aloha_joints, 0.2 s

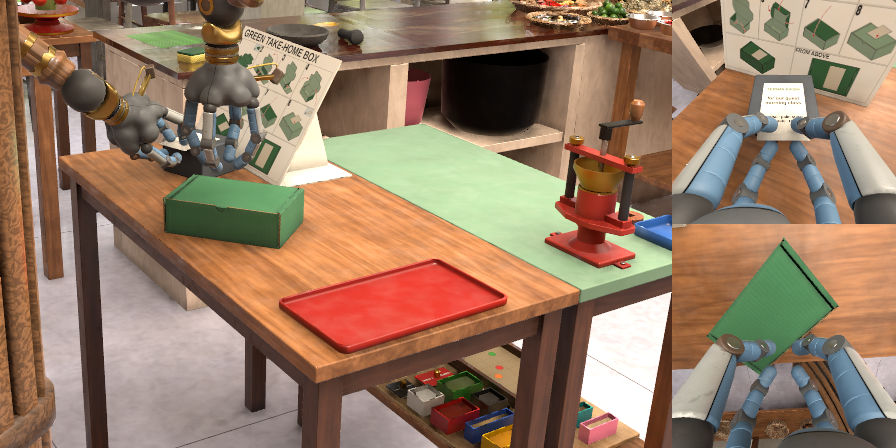R joints 24 99 -118 101 93 -61 -111, 651 -53 153, 0 0 -100, -100 -9 0, 39, tips 0 -29 179, 29 0 178, 0 29 179, -30 0 179. L joints 38 83 -129 89 -2 -33 -115, 883 186 77, 79 -21 -58, 22 -78 58, 34, tips 0 27 179, 26 0 179, 0 -26 179, -26 0 179. Torso joints 414. Base. Camera -909 -846 724, 87 32 -37, 36 -93 4
[0.667, 1.445, -2.255, 1.560, -0.039, -0.584, -2.012, 0.17, 0.000, 0.027, 0.179, 0.026, 0.000, 0.179, 0.000, -0.026, 0.179, -0.026, 0.000, 0.179, 0.417, 1.721, -2.065, 1.760, 1.627, -1.062, -1.939, 0.20, 0.000, -0.029, 0.179, 0.029, 0.000, 0.178, 0.000, 0.029, 0.179, -0.030, 0.000, 0.179, 0.414, 0.000, 0.000, 0.000]

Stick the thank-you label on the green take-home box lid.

[0.661, 1.442, -2.242, 1.545, -0.018, -0.577, -2.036, 0.13, 0.000, 0.023, 0.179, 0.020, 0.000, 0.178, 0.000, -0.020, 0.178, -0.020, 0.000, 0.178, 0.418, 1.724, -2.063, 1.762, 1.629, -1.063, -1.940, 0.20, 0.000, -0.029, 0.179, 0.030, 0.000, 0.179, 0.000, 0.030, 0.179, -0.030, 0.000, 0.179, 0.412, 0.000, 0.000, 0.000]
